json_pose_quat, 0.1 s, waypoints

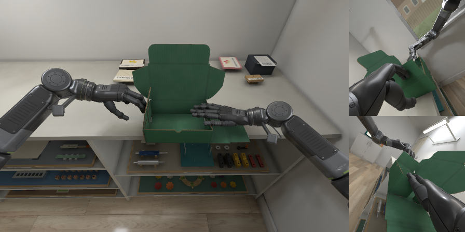R 533 -140 821, 9 52 -85, 24 81 53, 28, tips 55 104 74, 27 143 97, 5 151 105, -18 145 97, -39 124 84. L 533 137 913, 5 -50 -87, -8 86 -50, 57, tips 15 -10 124, 24 -82 125, 6 -82 125, -10 -40 66, -22 -39 60. Base. Head 0 36. Camera 155 0 1274, 71 0 -71, 0 -100 0
{"right": {"position": [0.533, -0.140, 0.821], "rotation": [0.010, 0.129, 0.952, 0.277], "gripper": 0.028, "thumb": [0.055, 0.104, 0.074], "index": [0.027, 0.143, 0.097], "middle": [0.005, 0.151, 0.105], "ring": [-0.018, 0.145, 0.097], "little": [-0.039, 0.124, 0.084]}, "left": {"position": [0.533, 0.137, 0.913], "rotation": [0.015, -0.046, 0.965, -0.257], "gripper": 0.057, "thumb": [0.015, -0.010, 0.124], "index": [0.024, -0.082, 0.125], "middle": [0.006, -0.082, 0.125], "ring": [-0.010, -0.040, 0.066], "little": [-0.022, -0.039, 0.060]}, "base": [0.000, 0.000, 0.000], "head": [-0.001, 0.630]}

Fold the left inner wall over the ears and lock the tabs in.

{"right": {"position": [0.532, -0.138, 0.808], "rotation": [0.006, 0.132, 0.956, 0.263], "gripper": 0.032, "thumb": [0.056, 0.101, 0.078], "index": [0.027, 0.144, 0.096], "middle": [0.004, 0.154, 0.102], "little": [-0.040, 0.121, 0.088]}, "left": {"position": [0.535, 0.117, 0.906], "rotation": [0.006, -0.022, 0.959, -0.281], "thumb": [0.015, -0.011, 0.124], "middle": [0.006, -0.084, 0.125], "little": [-0.021, -0.039, 0.060]}, "head": [0.001, 0.629]}
